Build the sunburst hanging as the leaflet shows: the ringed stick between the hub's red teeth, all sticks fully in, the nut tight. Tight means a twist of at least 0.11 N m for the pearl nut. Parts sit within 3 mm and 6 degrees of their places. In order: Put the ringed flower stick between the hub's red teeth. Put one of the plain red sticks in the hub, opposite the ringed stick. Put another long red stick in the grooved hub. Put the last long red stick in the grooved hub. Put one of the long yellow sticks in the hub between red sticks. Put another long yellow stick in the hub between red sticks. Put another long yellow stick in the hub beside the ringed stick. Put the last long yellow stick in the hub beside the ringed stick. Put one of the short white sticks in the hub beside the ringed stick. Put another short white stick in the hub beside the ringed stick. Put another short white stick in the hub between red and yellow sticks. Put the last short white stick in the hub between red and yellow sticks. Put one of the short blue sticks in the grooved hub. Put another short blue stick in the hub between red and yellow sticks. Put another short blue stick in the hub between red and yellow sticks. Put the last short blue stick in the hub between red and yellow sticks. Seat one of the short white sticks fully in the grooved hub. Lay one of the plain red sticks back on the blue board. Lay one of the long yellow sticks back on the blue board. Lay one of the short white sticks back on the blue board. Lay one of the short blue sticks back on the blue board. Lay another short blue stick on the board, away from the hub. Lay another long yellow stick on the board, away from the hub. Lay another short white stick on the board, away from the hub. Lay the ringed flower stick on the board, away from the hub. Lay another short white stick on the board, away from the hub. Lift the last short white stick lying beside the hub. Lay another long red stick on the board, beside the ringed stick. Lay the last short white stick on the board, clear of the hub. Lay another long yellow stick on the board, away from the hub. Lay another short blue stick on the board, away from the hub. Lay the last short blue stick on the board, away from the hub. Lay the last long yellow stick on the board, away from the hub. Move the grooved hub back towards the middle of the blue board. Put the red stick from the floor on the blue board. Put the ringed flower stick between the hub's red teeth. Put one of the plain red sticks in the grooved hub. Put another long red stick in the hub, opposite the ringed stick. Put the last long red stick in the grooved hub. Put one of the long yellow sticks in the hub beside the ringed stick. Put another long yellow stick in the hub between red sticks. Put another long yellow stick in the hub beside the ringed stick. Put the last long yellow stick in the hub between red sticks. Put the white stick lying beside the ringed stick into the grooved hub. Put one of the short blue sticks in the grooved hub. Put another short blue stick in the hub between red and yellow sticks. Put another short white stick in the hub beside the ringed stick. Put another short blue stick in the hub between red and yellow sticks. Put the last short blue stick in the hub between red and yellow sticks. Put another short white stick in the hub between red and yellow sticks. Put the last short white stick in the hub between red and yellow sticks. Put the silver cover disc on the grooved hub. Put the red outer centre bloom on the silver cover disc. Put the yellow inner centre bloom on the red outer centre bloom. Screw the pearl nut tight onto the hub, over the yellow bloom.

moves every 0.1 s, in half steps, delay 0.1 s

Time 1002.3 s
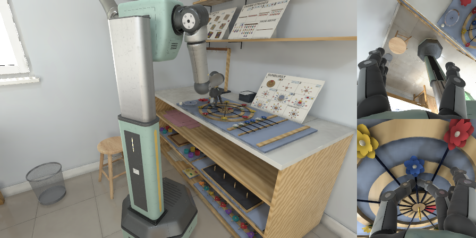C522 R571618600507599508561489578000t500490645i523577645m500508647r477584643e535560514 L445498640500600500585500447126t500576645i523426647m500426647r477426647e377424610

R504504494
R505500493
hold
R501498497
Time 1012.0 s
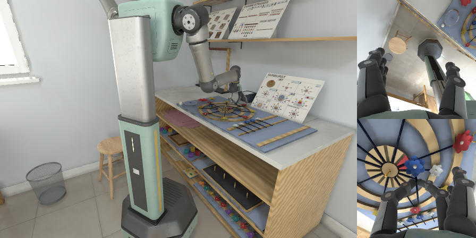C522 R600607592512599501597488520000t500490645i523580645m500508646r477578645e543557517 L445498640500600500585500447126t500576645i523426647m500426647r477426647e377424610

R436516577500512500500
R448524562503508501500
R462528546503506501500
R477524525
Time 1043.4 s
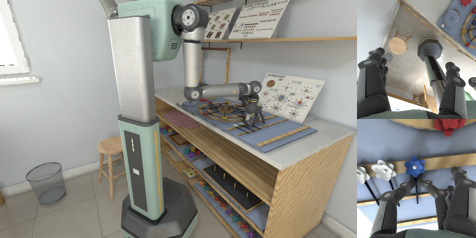C522 R614619514510599505587489548000t500489644i523578645m500507647r477579645e519564494 L445498640500600500585500447126t500576645i523426647m500426647r477426647e377424610

R499484498
R500474500500498500500
R500466500500496500500
R496464504500490500500
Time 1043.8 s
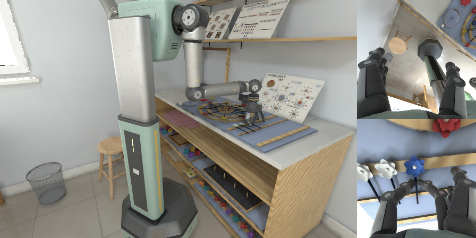C522 R614614514510599505586489550000t500489644i523578645m500507647r477579645e522564491 L445498640500600500585500447126t500576645i523426647m500426647r477426647e377424610

R494470510500480500500
R492478520500464500500
R487486529501450502500
R482494536501436502500
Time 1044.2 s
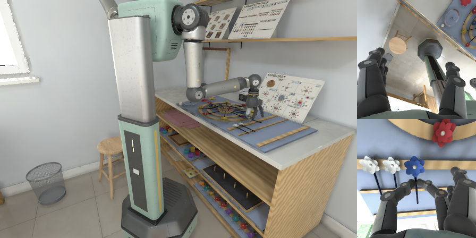C522 R612610518509599507574489566000t500489644i523578645m500507647r477579645e521564491 L445498640500600500585500447126t500576645i523426647m500426647r477426647e377424610

R479498542501424502500
R477500547501416502500
R478500549501414502500
R478500549501412502500
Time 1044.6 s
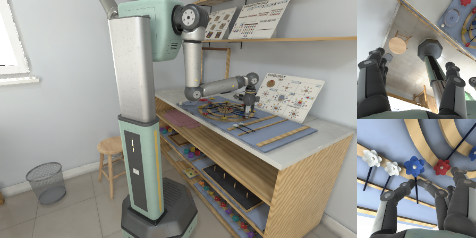C522 R607609528503599510524489596000t500489644i523578645m500507647r477579645e520564497 L445498640500600500585500447126t500576645i523426647m500426647r477426647e377424610

R478500549501412502500
R478500549503412501500
R476500550503412501500
R479498551503414501500
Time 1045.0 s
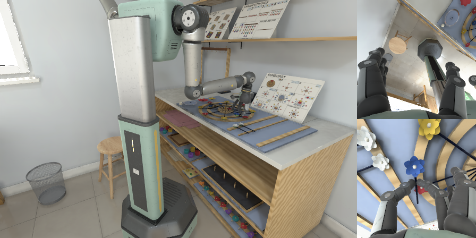C522 R602609541495599509451489587000t500489644i523578645m500507647r477579645e520563504 L445498640500600500585500447126t500576645i523426647m500426647r477426647e377424610

R476498550501412502500e515496517
R476500550501412502500e516496514
R478502549500414500500e514496520
R480504546503422501500e513496522
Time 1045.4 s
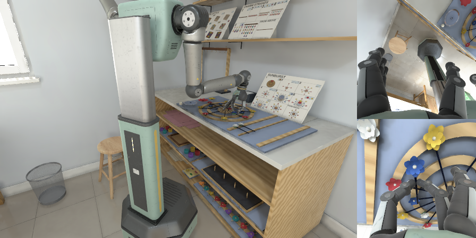C522 R597610550490599504411489545000t500489644i523578645m500507647r477579645e523562508 L445498640500600500585500447126t500576645i523426647m500426647r477426647e377424610

R481508538503430501500e512496519
R486514530500444500500
R489516523500460500500
R493514513501474502500
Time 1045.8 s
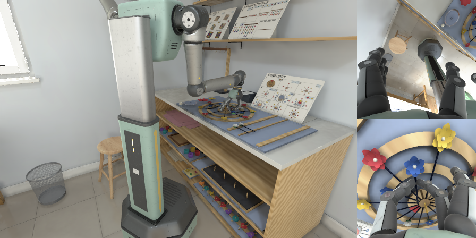C522 R593612559489599499401489498000t500489644i523578645m500507647r477579645e525562510 L445498640500600500585500447126t500576645i523426647m500426647r477426647e377424610

R496510504503486501500
R498504501
hold
R499498498500500500500
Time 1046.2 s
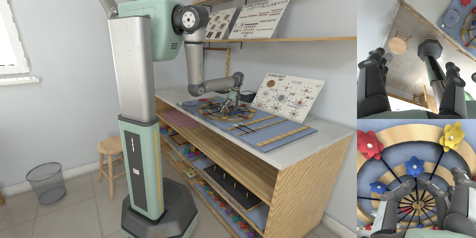C522 R593614560489599499401489489000t500489644i523578645m500507647r477579645e525562510 L445498640500600500585500447126t500576645i523426647m500426647r477426647e377424610

hold
R501500497
R500508500
R496516502500498500500
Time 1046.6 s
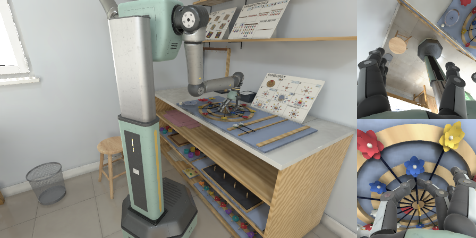C522 R593615561489599498401489488000t500489644i523578645m500507647r477579645e525562510 L445498640500600500585500447126t500576645i523426647m500426647r477426647e377424610

R496516502
R499514498
R501510497
R500508500
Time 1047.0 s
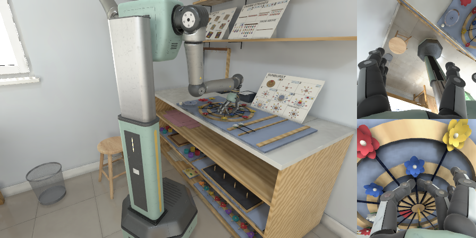C522 R592618561489599498401489487000t500489644i523578645m500507647r477579645e526562509 L445498640500600500585500447126t500576645i523426647m500426647r477426647e377424610

R499504503
R500500504
hold
R500498500
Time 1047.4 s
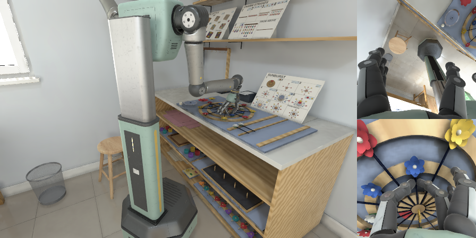C522 R592618562489599498401489487000t500489644i523578645m500507647r477579645e526562509 L445498640500600500585500447126t500576645i523426647m500426647r477426647e377424610

hold
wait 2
R500498500
hold
hold
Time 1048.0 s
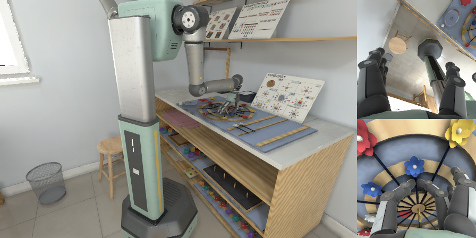C522 R592618562489599498401489488000t500489644i523578645m500507647r477579645e527562510 L445498640500600500585500447126t500576645i523426647m500426647r477426647e377424610

R499500498
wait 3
Rt500503499m500495498
Rt500501500m500499500
Rt500499500m500501500
hold
